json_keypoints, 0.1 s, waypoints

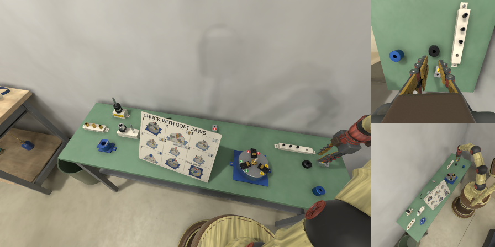R 556 -406 130, 0 1 -100, 100 9 0, 27. Base. Camera 50 202 922, 57 13 -81, 21 -98 0
{"arm": {"points": [555.9, -407.3, 250.0, 532.5, -408.1, 130.0, 579.8, -403.7, 130.1]}, "base": [0.0, 0.0, 0.000]}

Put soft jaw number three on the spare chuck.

{"arm": {"points": [574.4, -460.4, 230.7, 551.2, -458.3, 110.6, 598.6, -461.7, 110.8]}}
